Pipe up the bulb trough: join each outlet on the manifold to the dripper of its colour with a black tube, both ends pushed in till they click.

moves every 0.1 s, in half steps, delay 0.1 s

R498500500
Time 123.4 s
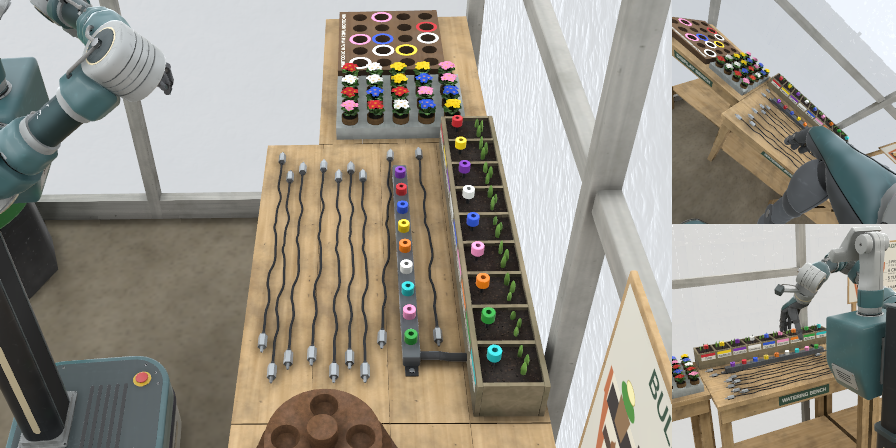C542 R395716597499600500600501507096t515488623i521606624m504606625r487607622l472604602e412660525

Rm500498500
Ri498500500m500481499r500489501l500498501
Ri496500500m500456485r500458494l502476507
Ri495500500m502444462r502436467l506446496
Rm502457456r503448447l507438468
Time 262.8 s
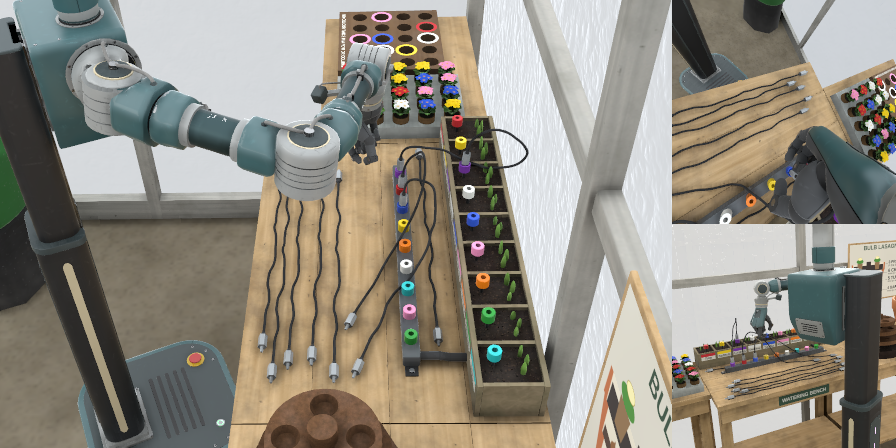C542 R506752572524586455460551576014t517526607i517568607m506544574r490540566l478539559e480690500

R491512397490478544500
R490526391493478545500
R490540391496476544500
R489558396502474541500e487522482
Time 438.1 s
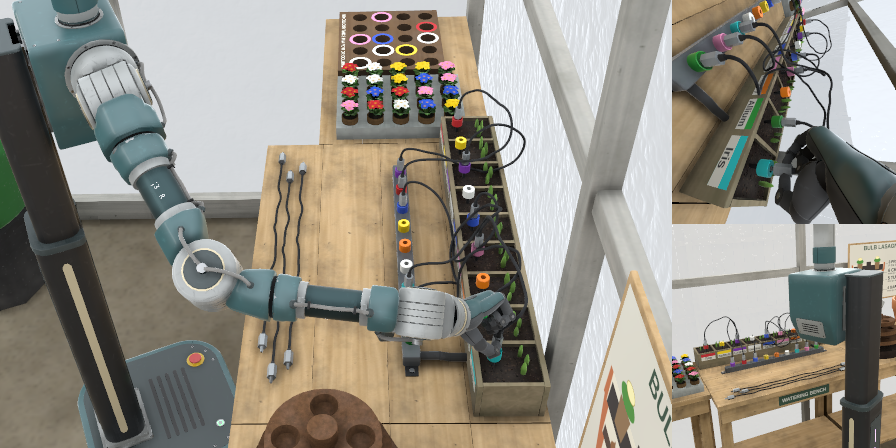C542 R557766468562575479532499595002t514534606i518559609m507545563r490543555l478542550e443720470

hold
hold
R490518502500498502500
R490522502502498501500
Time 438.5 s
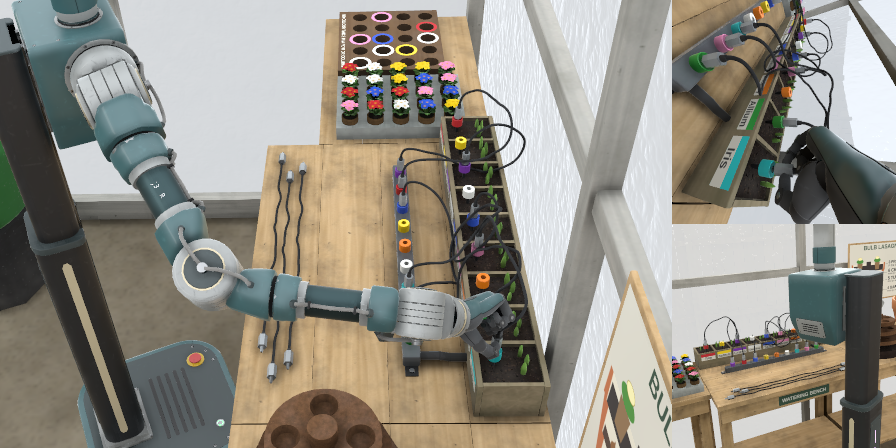C542 R557767468562576479533500595002t514534606i518559609m507545563r490543555l478542550e443720470

R488526503504500501500
R488530503504500501500
R488534503504500501500
R488538503505500503500
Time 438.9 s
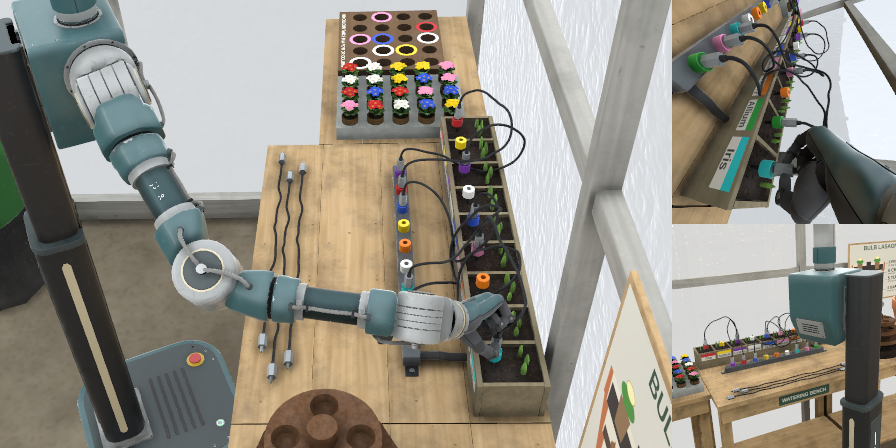C542 R557767468563575481532497595002t514535606i518559609m507545563r490543555l478542550e443721470

R488538503505498503500
R489534505504498501500
R489536505
hold
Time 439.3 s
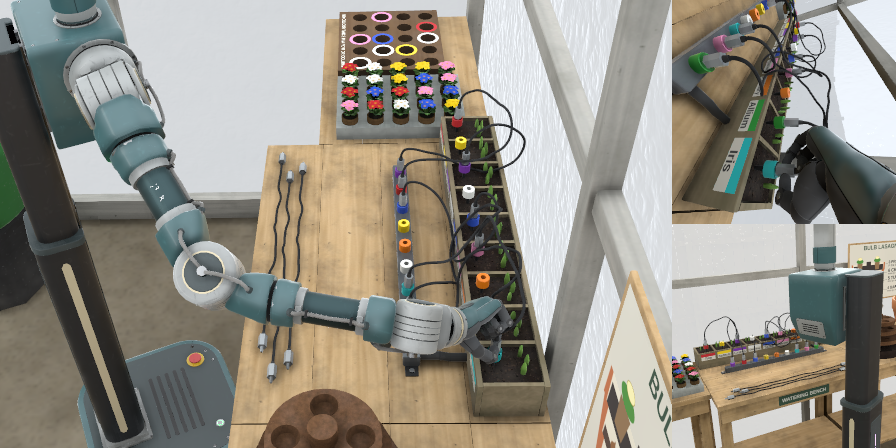C542 R557768468564575484532493594002t514535606i518559609m507545562r490543555l478542550e443722472

hold
R493516504
R496500501
R496494501
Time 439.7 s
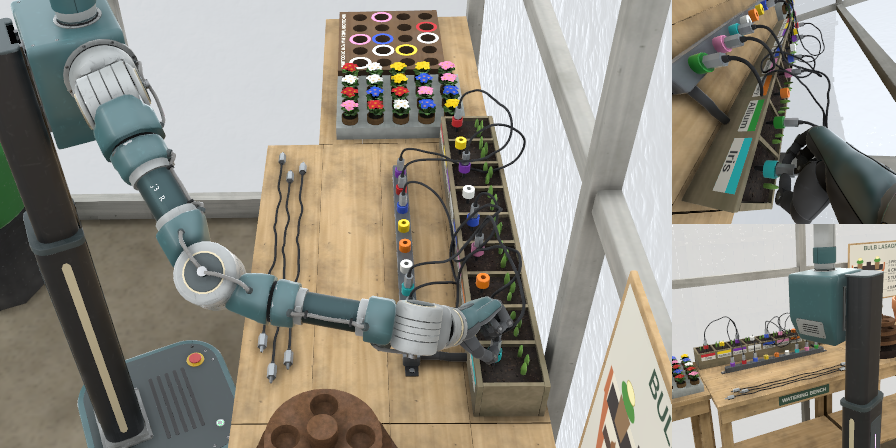C542 R557768468564575484532492594002t514535606i518559609m507545562r490543555l478542550e443722472

R496490501
hold
R494490501t504512494i503487492
Rt503513493i503486491
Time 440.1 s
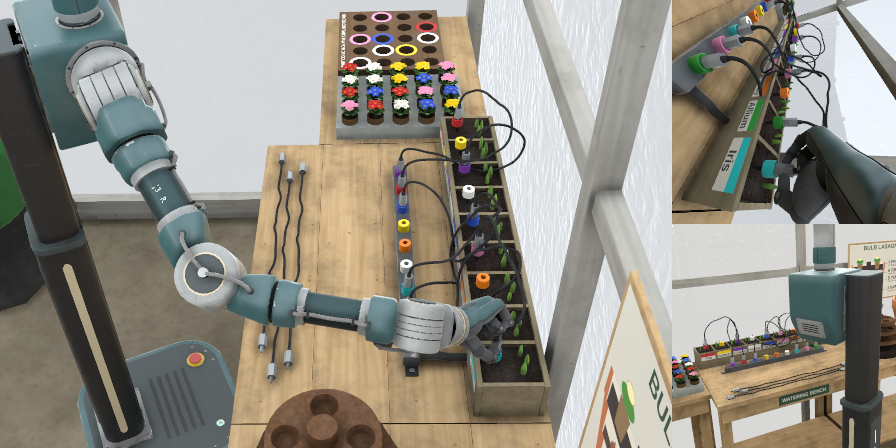C542 R557768468563576484532493595002t515534606i518558609m507545563r490543555l478542550e443722471

Rt503515492i503484490
R494492501t503516491i502483488
hold
hold
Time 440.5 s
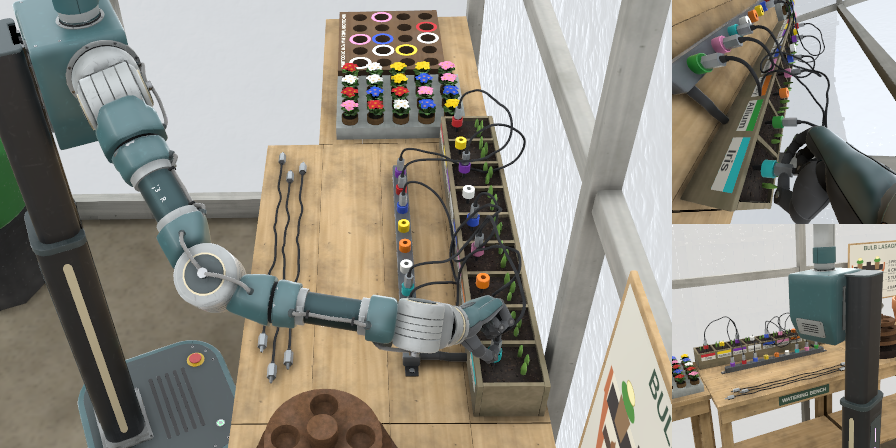C542 R557768468563576484532493595002t516534606i519558610m507545563r490543555l478542550e443722471

hold
Rt503511494i502489492m500499502r500499502l500499501
Rt502501499i500500496m500499506r500499503l501499503
Rt501493501i499508498m500499510r500497508l501498508
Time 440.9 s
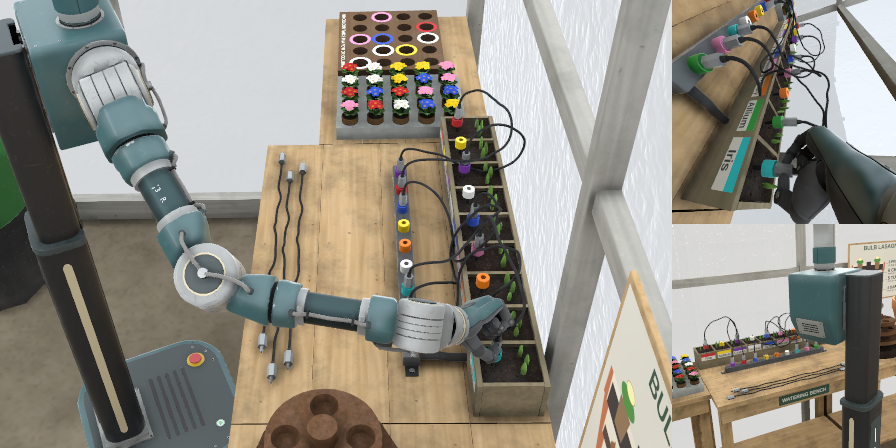C542 R557768468563576484532493595002t516534606i518559609m507544564r490542556l478541551e443722471

Rt501491502i499509499m499500510r500498509l501498505
Rt501491502i499509500m499501509r500499508l500499503
Rt501496499i500504500m499501506r500501506l500500502
Rt500500499i500501500r500501504l500500502
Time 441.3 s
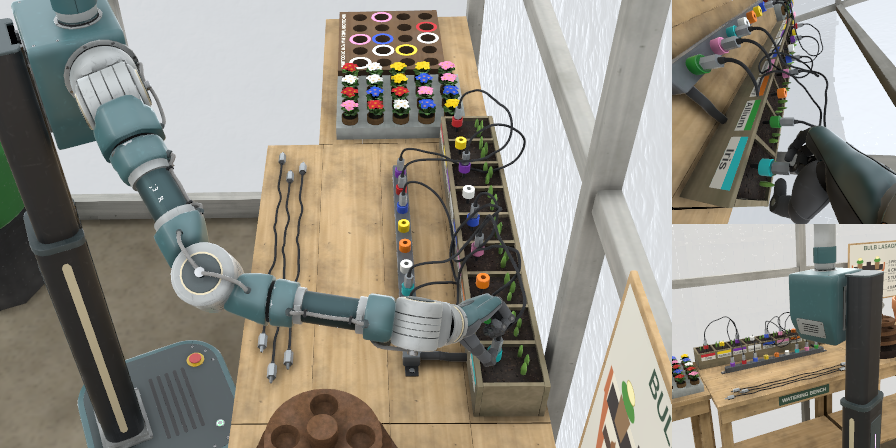C542 R557766467563576484532493594015t517526608i517568608m506543574r490540565l478539557e442721470

R495502505i500499500
R489496507l500500501
R483490508i500499500
R479484507m501501501
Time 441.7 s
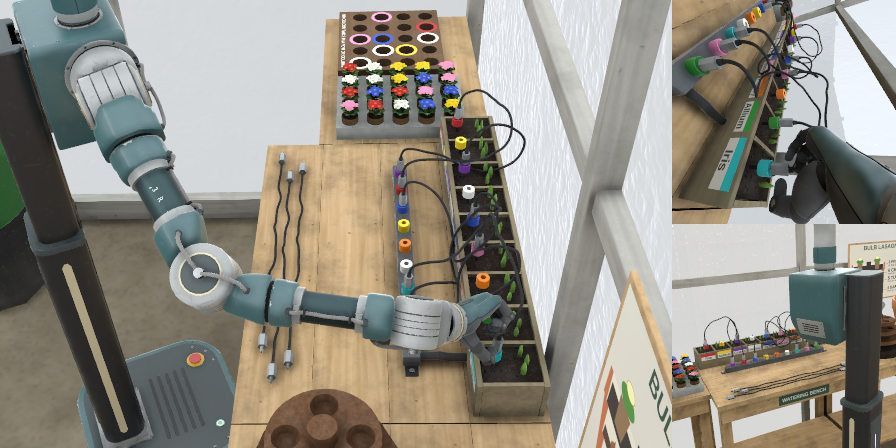C542 R556765468563576484532493595015t517526607i517569608m506544577r490541568l478539559e442721470

R475478506m501500499r500500498
R459466508m500500498e461476466
R441456512e442470457
R430448517m500500498e433476461
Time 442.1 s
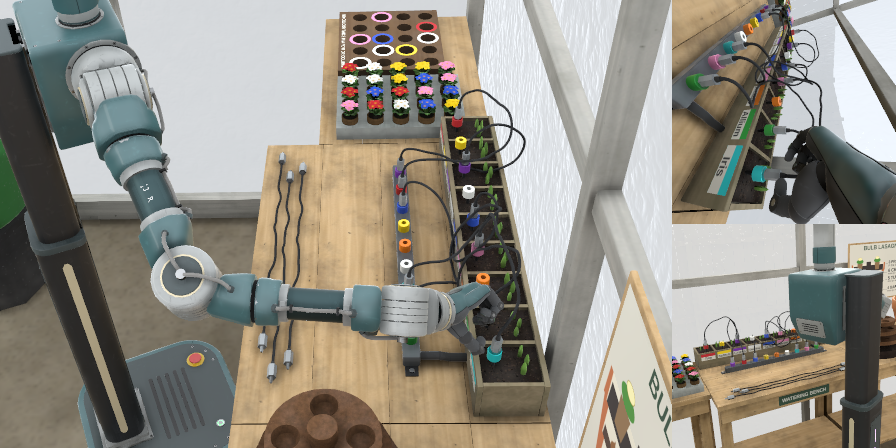C542 R550760469563576484532493595014t517527607i517568608m506544576r490541567l478539559e436718465

R430448517
R455466511
R483490504
hold
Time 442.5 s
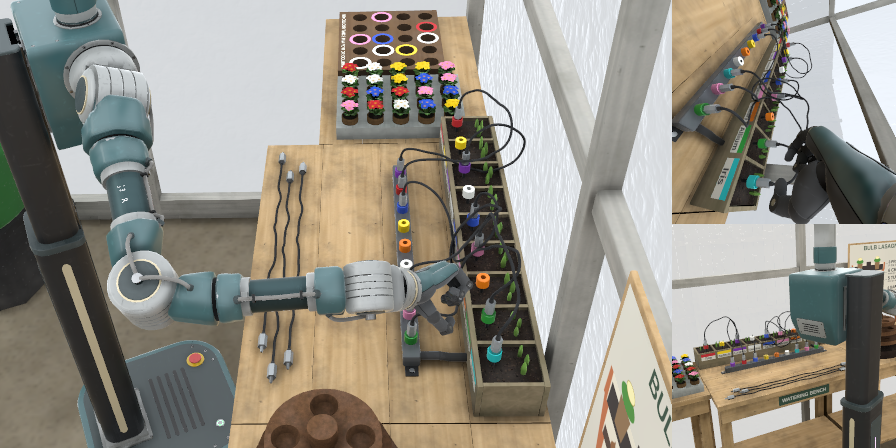C542 R539751472563576484532493595014t517527607i517568608m506544574r490541566l478539559e422715458

hold
R497498503498500500500
hold
R477498508501488506500
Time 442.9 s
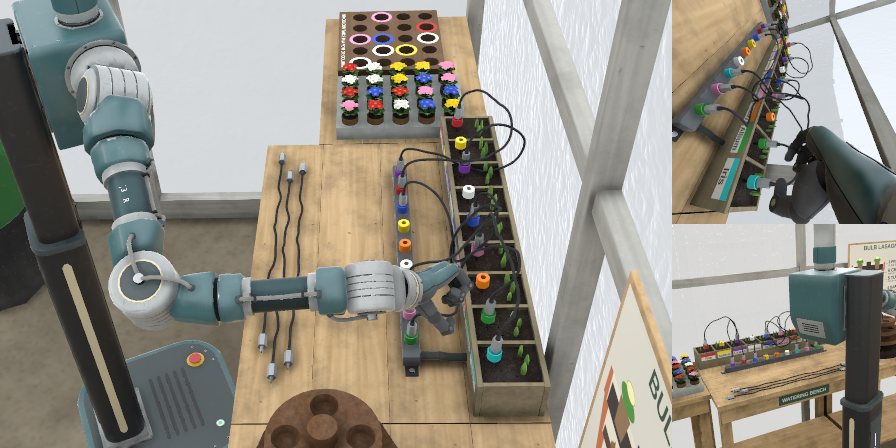C542 R539752472563576484532494595014t517527607i517568608m506544574r490541566l478539559e423715458

R445500518504468516500
R420502526506452523500
R413506530506446523500
R416516529505446521500
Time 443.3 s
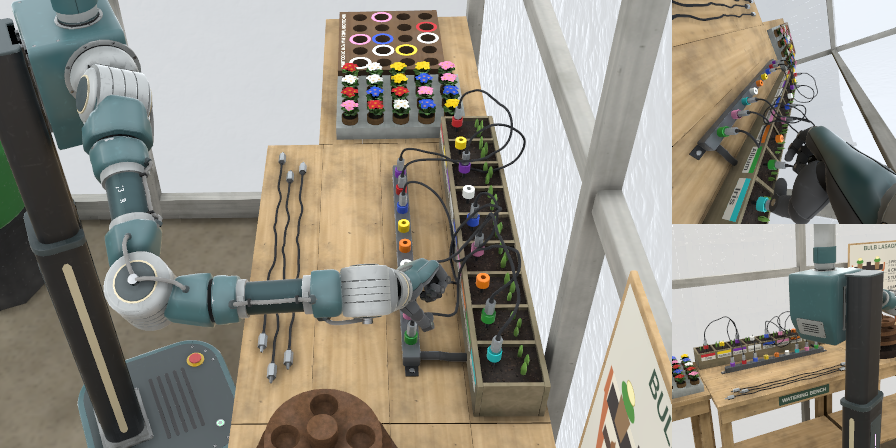C542 R528752476555583501509493599014t517527607i517568608m506544574r490541566l478539559e421714458

R420526528505444519500e510486498
R424532527502444516500e516482496
R426536526501444514500
R428540526499446513500
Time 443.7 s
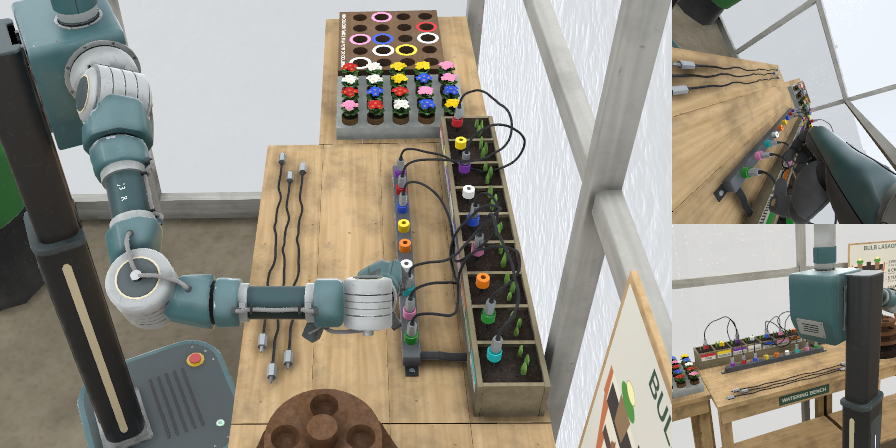C542 R511758483540589522471489595014t517527607i517568608m506544574r490541566l478539559e422713457

R434538524496446509500
R436536524492446508500
R437532522489448507500e516480498
R439526521487450505500e514478497
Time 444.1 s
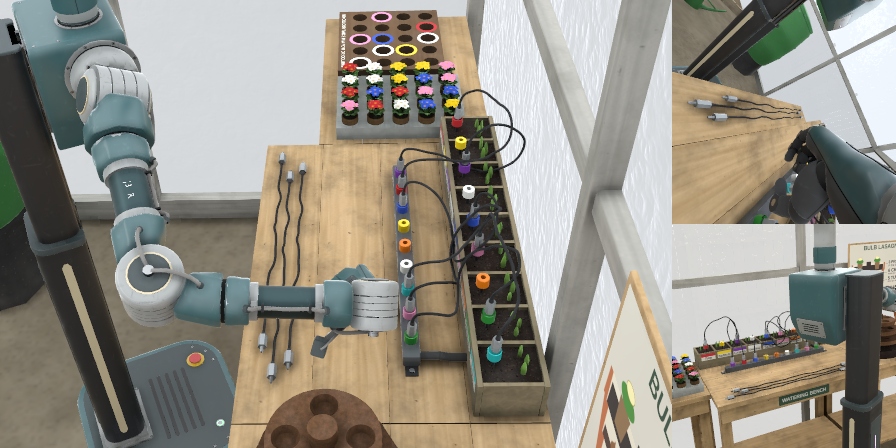C542 R497766488523592531438489578014t517527607i517568608m506544574r490541566l478539559e425711457

R439522521484450504500e511478495
R442518523481452505500
R445514520478454503500
R451512518476454502500
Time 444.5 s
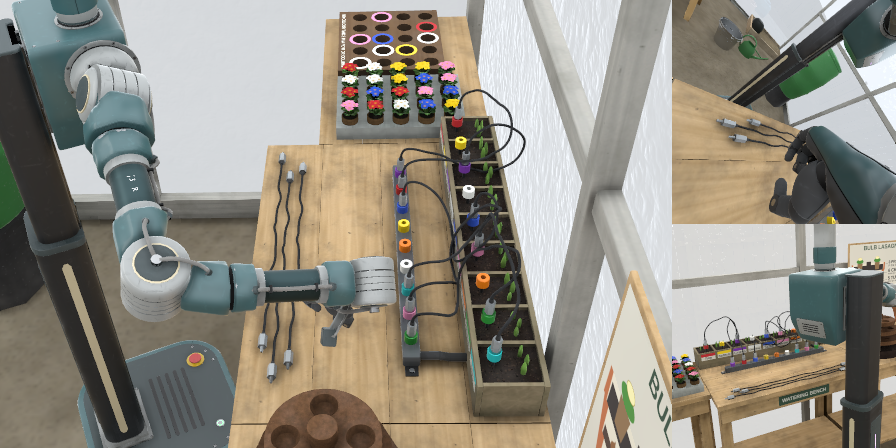C542 R485771492510596525415495552014t517527607i517568608m506544574r490541566l478539559e427707456

R455512517472456503500
R461514518468456504500
R465520515466458504500
R467522510464462505500
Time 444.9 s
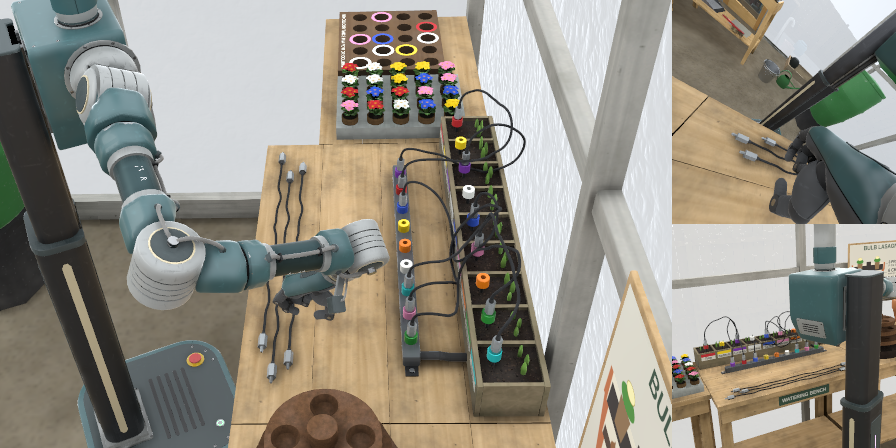C542 R477774494503600509403500526014t517527607i517568608m506544574r490541566l478539559e432700456

R471524509465466507500
R476526510465474507500e517564527
R480530509466484504500e519552526
R482530509467494500500e518536522
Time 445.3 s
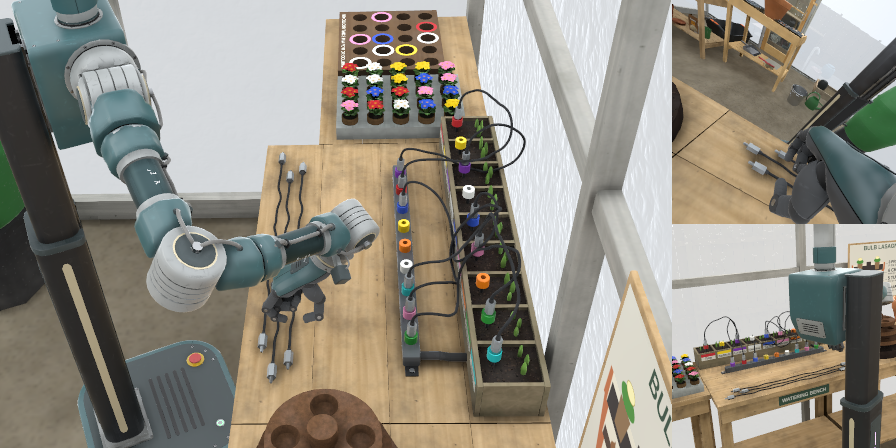C542 R471779495499599484400499501014t517527607i517568608m506544574r490541566l478539559e437706460

R482530509470502497500e515528519
R487522507479506497500e512518514
R493512504489504498500
hold
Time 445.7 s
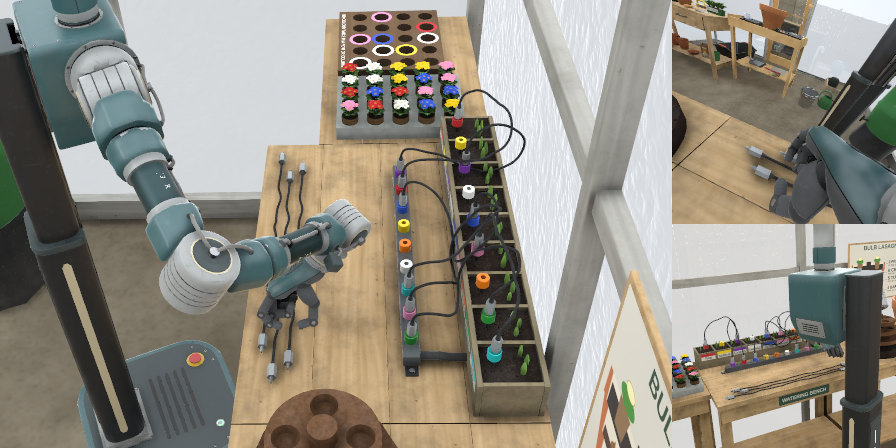C542 R468785496500593463400500500014t517527607i517568608m506544574r490541566l478539559e441713465

R496498501
hold
R497508495
R498526482e503488497
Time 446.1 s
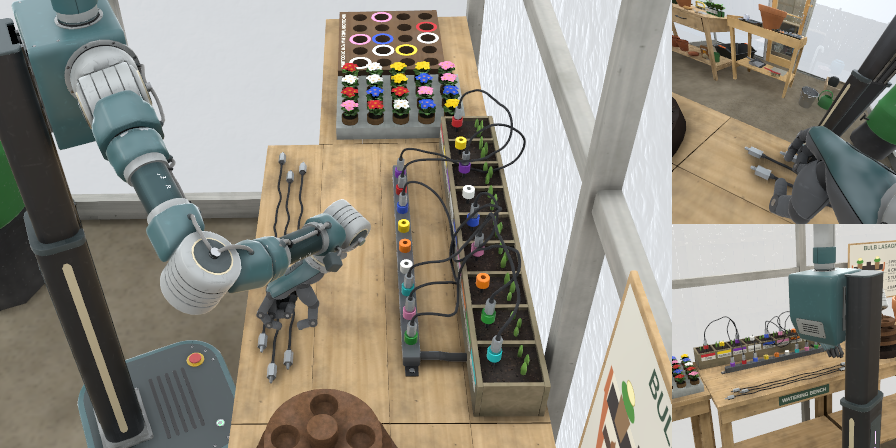C542 R468785496500593463400500500014t517527607i517568608m506544574r490541566l478539559e441713465

R497538472e503488497
R497540470
R497538478
R496534491
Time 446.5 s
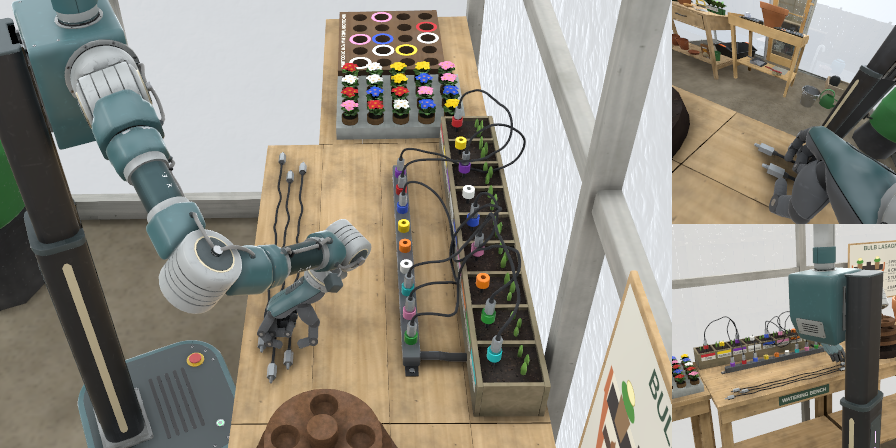C542 R468793490499593463400500501014t517527607i517568608m506544574r490541566l478539559e441712465

R502524500
R509510502
R517502502
R517500502
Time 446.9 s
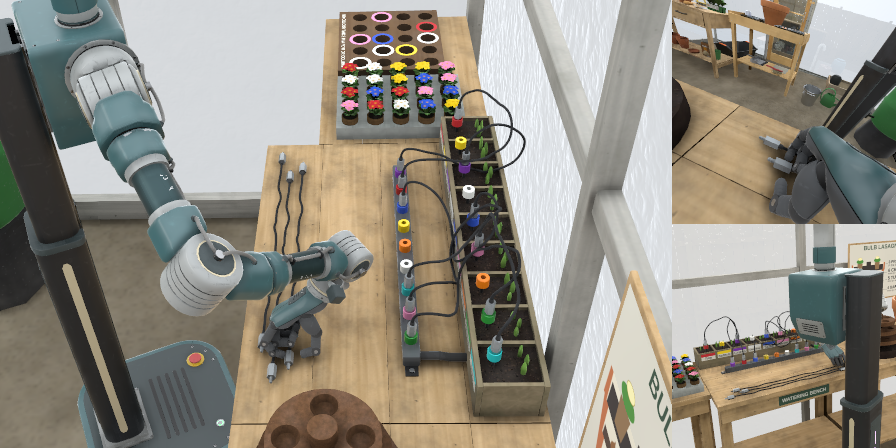C542 R469797489500593463400500500014t517527607i517568608m506544574r490541566l478539559e441715466

R513502501
R506504501
R498508500
R490512502
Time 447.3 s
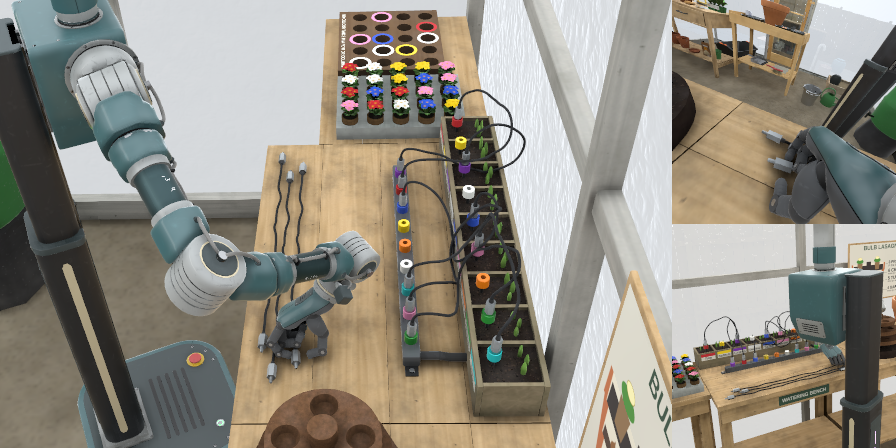C542 R472798489499593463400500500014t517527607i517568608m506544574r490541566l478539559e442717467

R488512501i500499500
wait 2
Rt499501500
Ri500501501
R490506500i499501501
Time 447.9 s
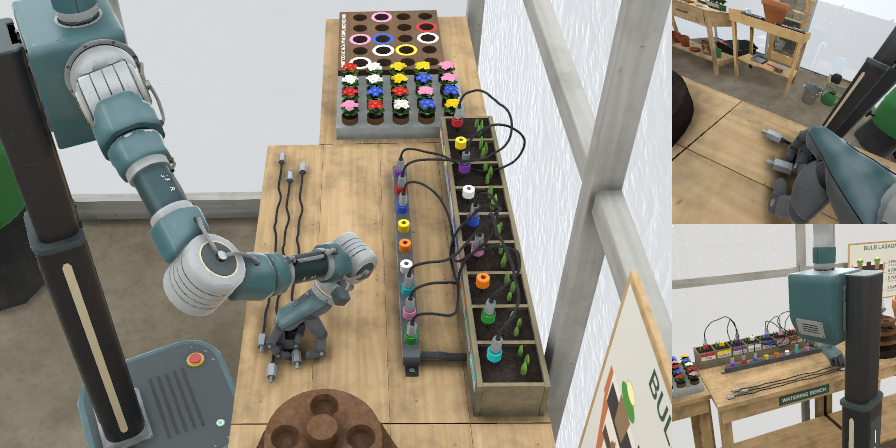C542 R471799489500593463400500500014t518526606i518567607m506544574r490541566l478539559e441717467

R488502501t498500500i499502501
R487502499
R492506500m500500501
Rt499500501i499502502
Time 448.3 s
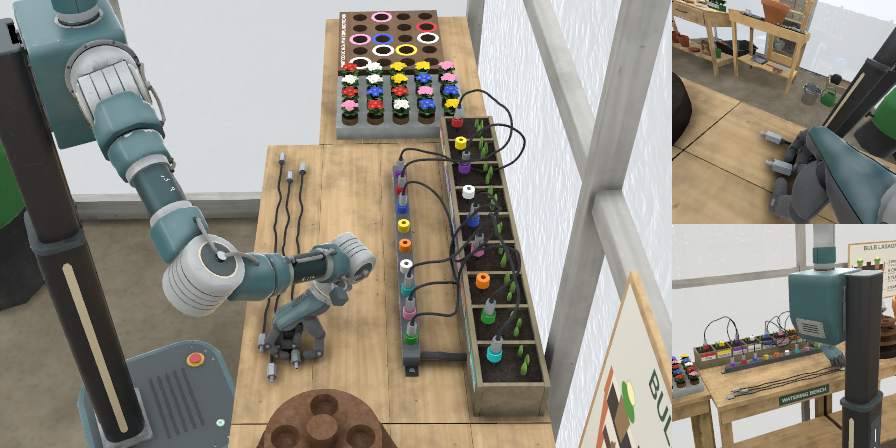C542 R470799489500593463400500500014t517526606i517567607m506544574r490541566l478539559e441717467

Ri499502502
Rm499499501
Ri499503502
hold
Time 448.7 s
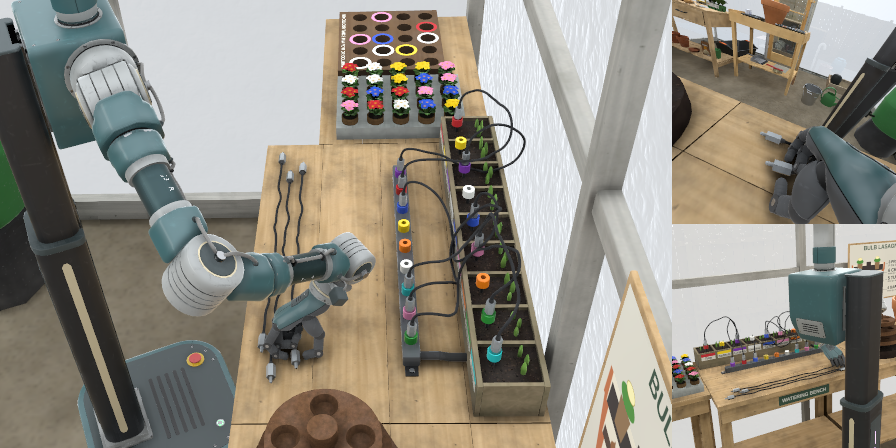C542 R470799489500593463400500500014t517527606i517567607m506543574r490541566l478539559e441717467

Rt499500501i499502502m500500501
R496508501500498500500t500505501i500496501m500501500
Rt500505500
Ri500495500
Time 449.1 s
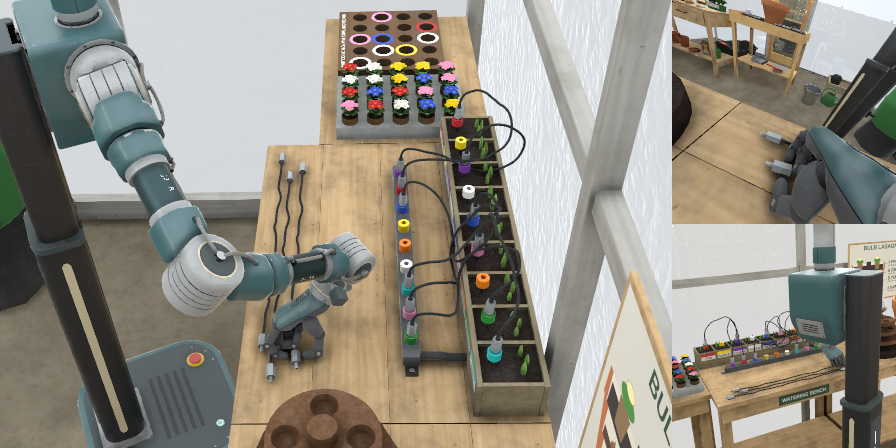C542 R470799489500593463400500500013t517527606i517567608m506543574r490541566l478539559e441717467

R496508499500498500500i501495500
R498506499i501495500
Rt500502500
R498504500500498500500t500501501i500500501
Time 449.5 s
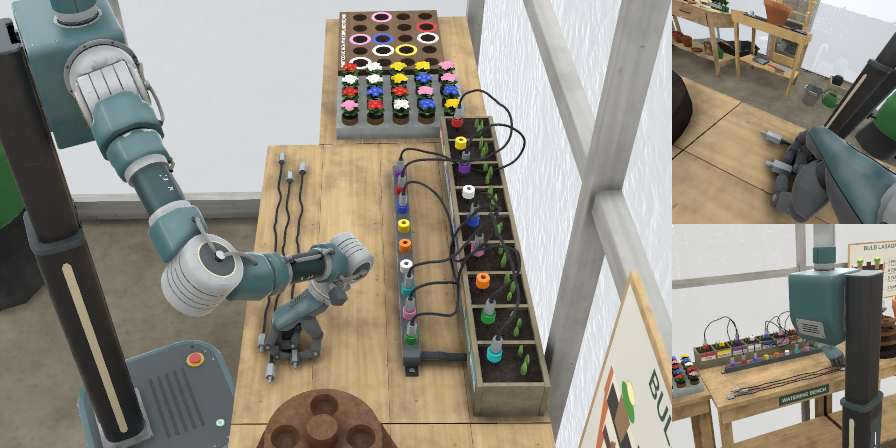C542 R469799489500593463400500499007t518531606i518563607m506543574r490541566l478539559e441717467

Rt500505498i500494497m500500499r500500498l501500499
R498496500t501512494i502487493m501500497r500500497l501500497
R496484501t502517490i504482489
R496464507t502514493i503487493m500500497r500500497
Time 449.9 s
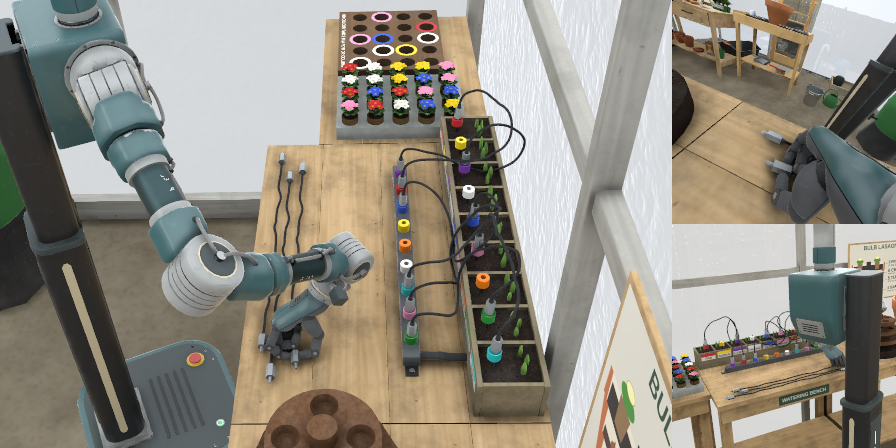C542 R470799489501593463400500498003t518533605i518560606m506543573r490541565l479539558e441716467

R496448517t501512495i502490497m500500497r500500497l501501498
R498440525t500507497i500494499m500500497l501501498
R498438525i497494498m500500497r500500497l500500498
R497454519t502508496i499493497m500500497r500500497l500500498
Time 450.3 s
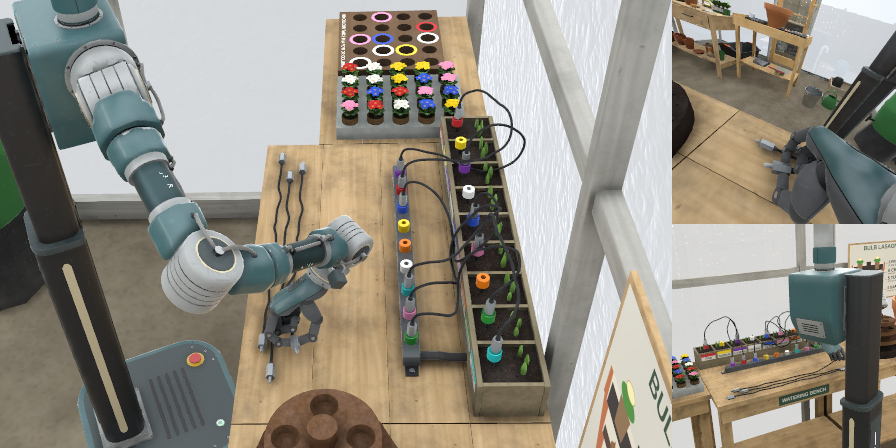C542 R469791491501593463400500498002t517534606i522558606m506543569r490540562l479540555e442712465

R498478511m500500497l500500498e506488499
Rm500500497r500501497l500501498
R498500500
Rt501508495m500501498l500501499
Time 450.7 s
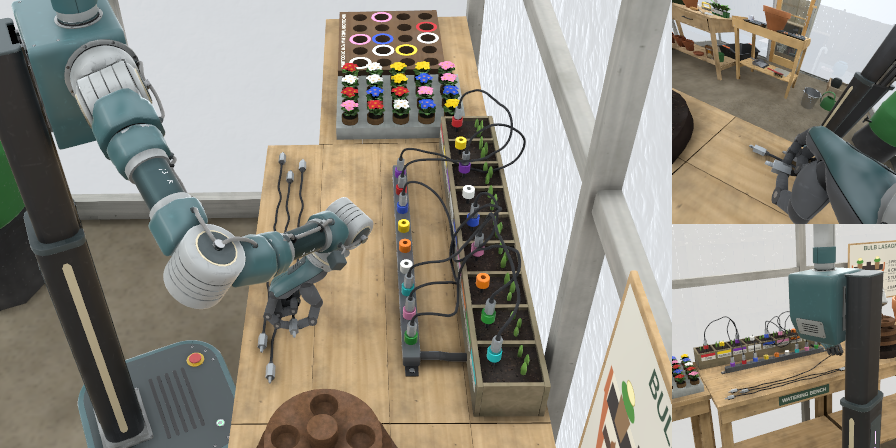C542 R470784495501593463400500498003t518533606i519558607m506544565r490541559l479540553e443709465

Rr499501499l500501499
hold
R500496502501502496500
R513482509505518480500m500501499r500501499
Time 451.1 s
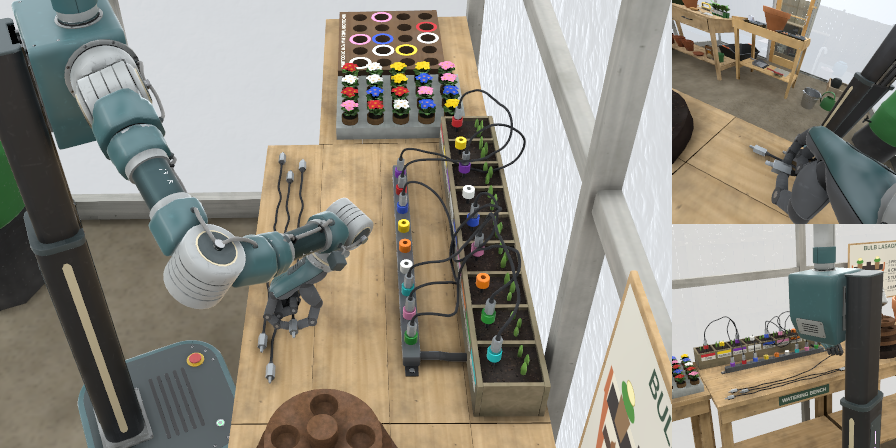C542 R469784495501593463400500498003t518533606i518558607m506544563r490542557l478542551e443709465

R523470517510534465500
R529464518512542458500t501509495r500501499
R529462520514542457500
R531462519514542457500t502511494i502491496
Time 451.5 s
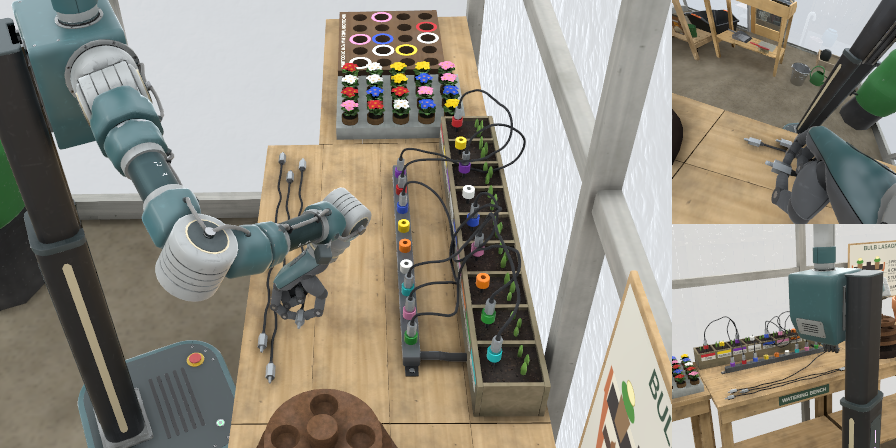C542 R474779497513593467404520518004t518533606i518558607m506545562r490543556l478542551e441699460

R531462519514544457500t502513492i502489494
R531464519514544455500t502515491i502487493
R529464520514542455500t502517490i502486492
R528466522514542457500t502518489i502484491
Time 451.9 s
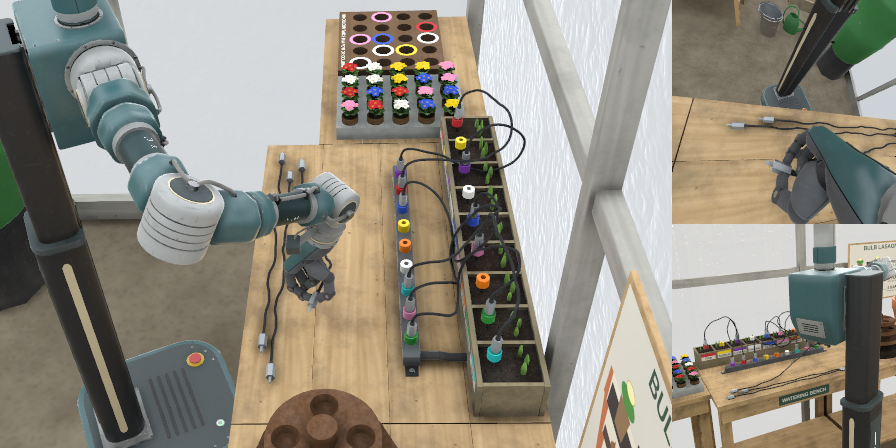C542 R482771501532589468425545548003t518534606i519558607m506545562r490543556l478542551e439676458

R530470521514544457500
R532478523514544455500t504519488i501482490e486462503
R531484525514542455500t504519489e484490496
R530492532514542455500
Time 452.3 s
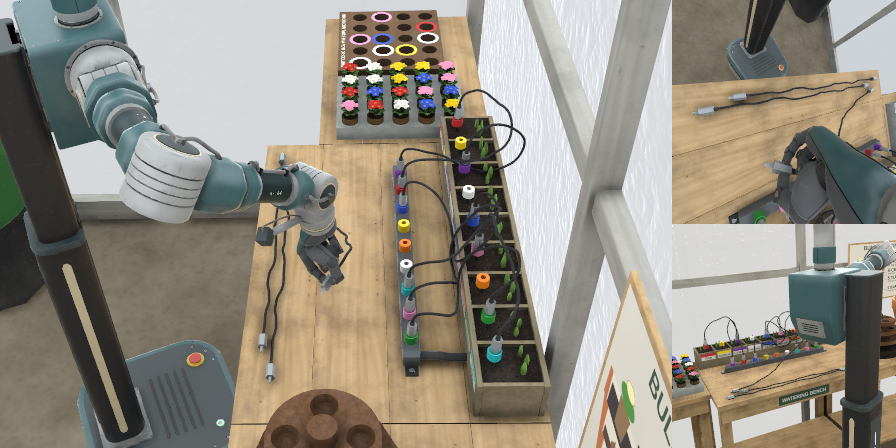C542 R490765505549579463460558571002t517535605i520558607m506545562r490543556l478542551e437662459

R531498536514542457500
R532504538514542457500t503517490i503484491
R534506537514542455500t503519488i504483489
R534506539514544455500
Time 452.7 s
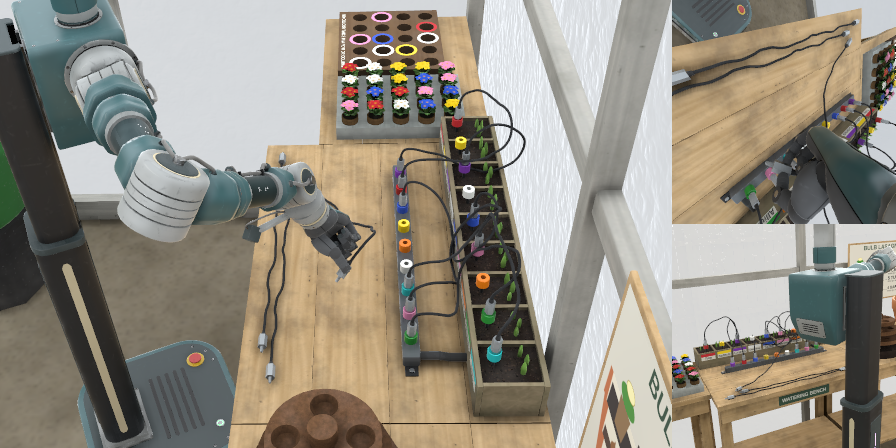C542 R496764510558568455496557582002t518535606i518558607m506545562r490543556l478542551e436671457

R534506539514544455500
R534506539513544453500
R534506537511544454500
R533506535512544456500
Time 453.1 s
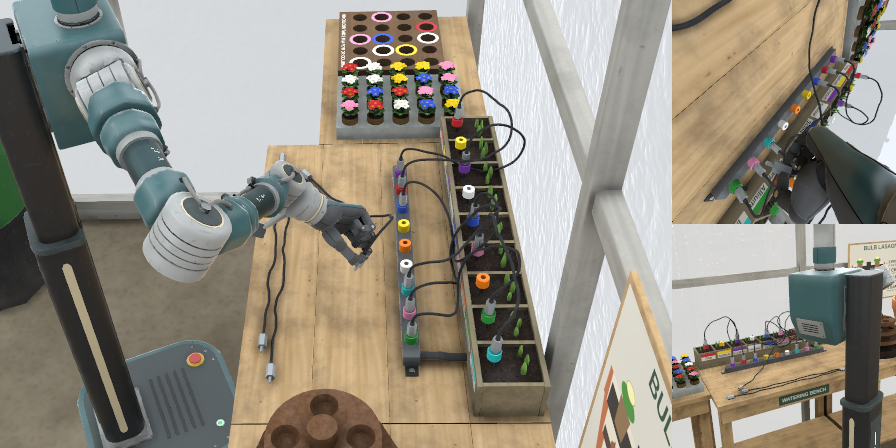C542 R504765518561554443538543582002t518535606i518558607m506545562r490543556l478542551e441692459

R533508535512544456500
R531510536512544456500
R531510536510542458500
R532514531510536465500
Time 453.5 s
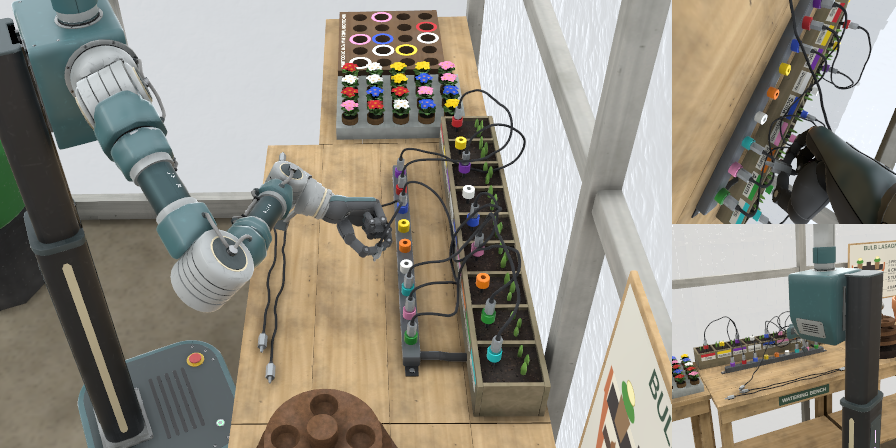C542 R512766526555540427575515564002t518535606i518558607m506545562r490543556l478542551e445719470

R532518529508526473500
R531524525502514485500t503517490i503485491
R532528523t502515492i503485492
R532530521t501511495i502489495m500500499r500501499l500500499
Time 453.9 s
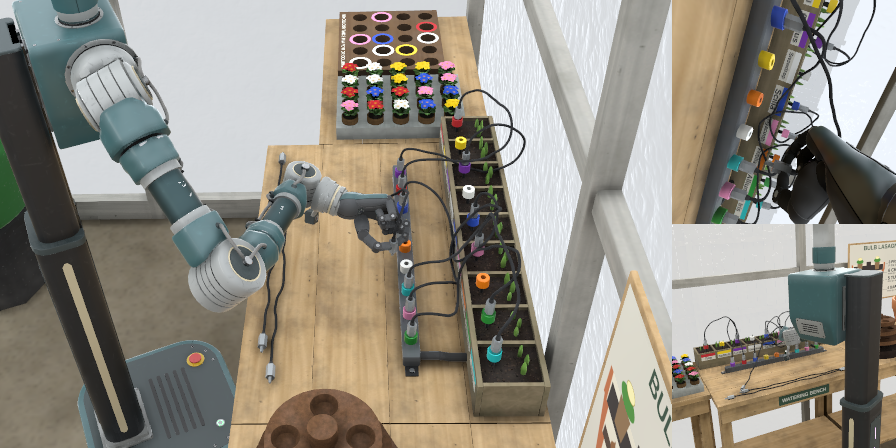C542 R519770532547534419587496548002t518535606i518558607m506545562r490543556l478542551e447735485

R529528518t501509496i501491496
R515518513
Rm500500501
R498498500
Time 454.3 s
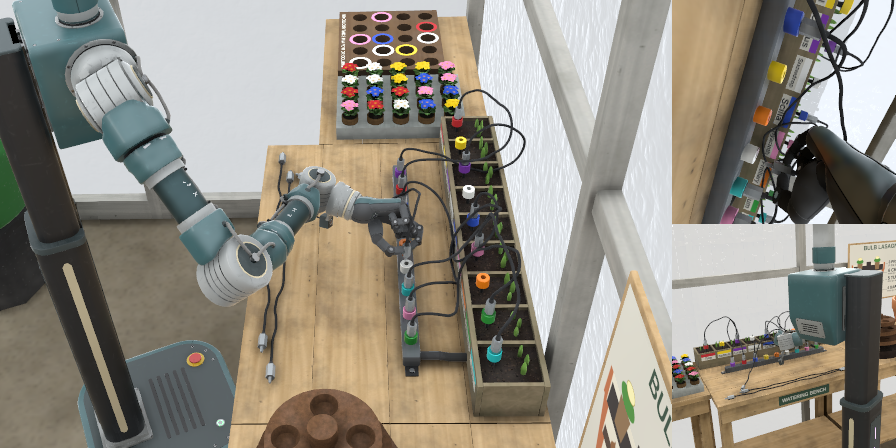C542 R525776535547534418587496548003t517534607i518558608m506545562r490544555l478542550e448738491

hold
hold
R498496500
R498488500
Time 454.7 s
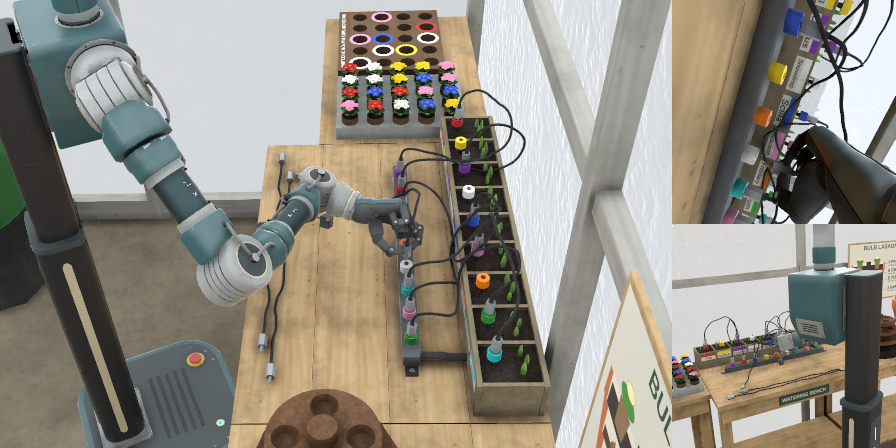C542 R525776535547534418587496549003t517533607i518558608m506545563r490544555l478542550e448738490

R499480502
R499478502
R499480502
R499486502
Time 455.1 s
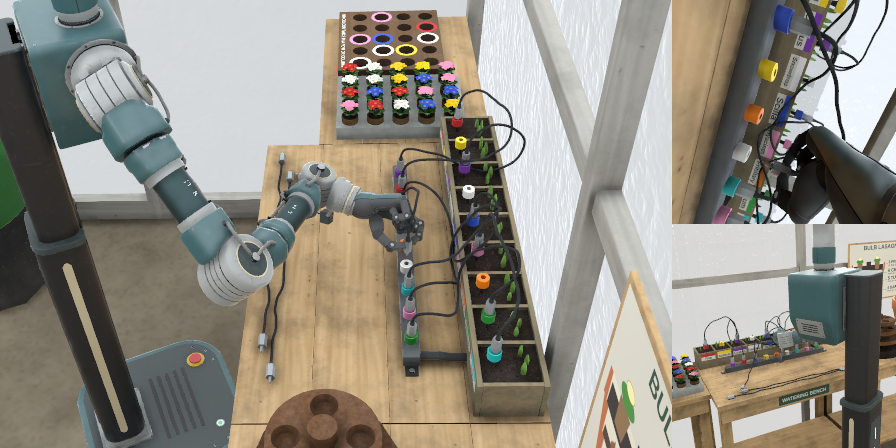C542 R526772535547534418587496549003t517533607i518558608m506545563r490544555l478542550e449737490

hold
hold
hold
hold
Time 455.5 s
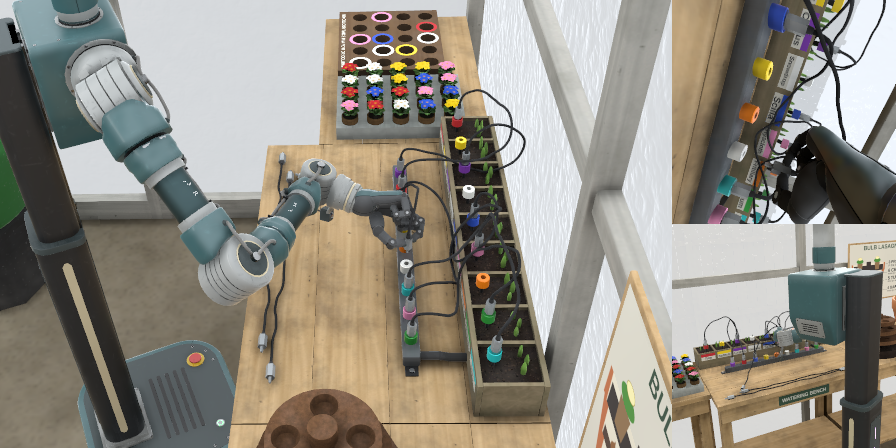C542 R526771535547534418587496549003t517533607i518558608m506545563r490544555l478542550e449737490

R496500501
R496508501500500498500
R496516501499500494500
R496522501499500494500
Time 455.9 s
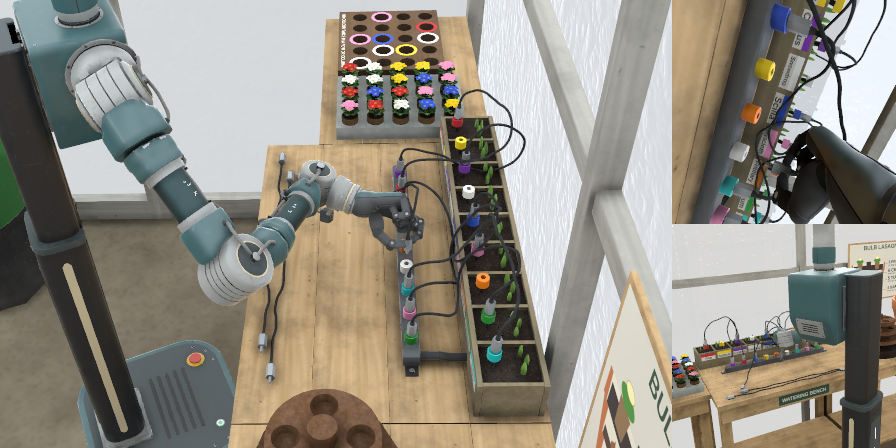C542 R525772535547533418587495549003t517533607i518558608m506545563r490544555l478542550e449737490

R496522501501500494500e499504504
R498520500501500494500
R498518500499500494500
R499516502
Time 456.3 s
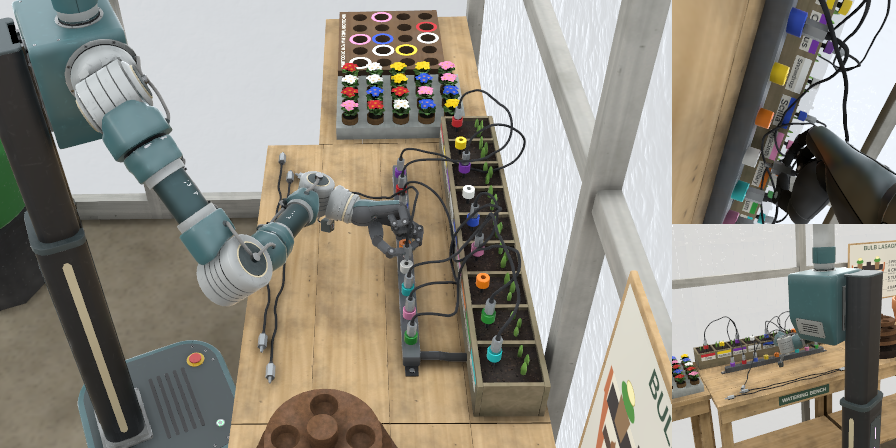C542 R525777535549531418587491549003t517533607i518558608m506545563r490544555l478542550e448739491

R499512502500500498500
R498508500
R496508501
R498510500
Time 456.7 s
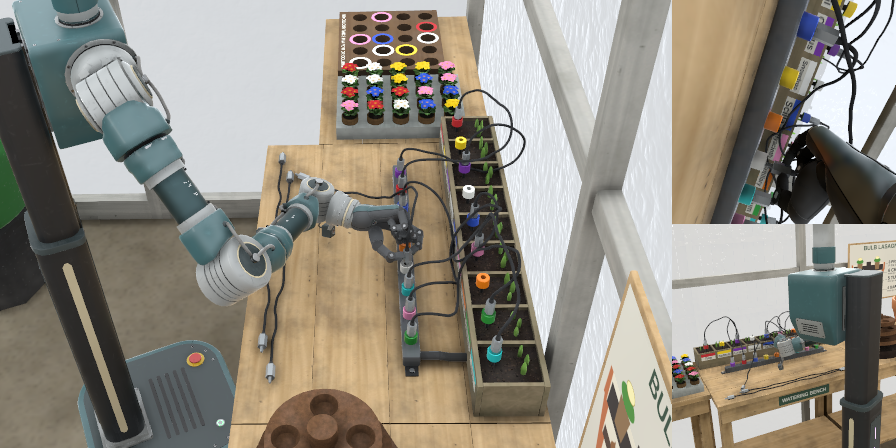C542 R525780535549530418587490549003t517533607i518558608m506545563r490544555l478542550e448740492

R498512500t502512494i502489494r500500501l500500501
Rt503514493i503487493
Rt504516492i503485492
Rt504517490i503484490
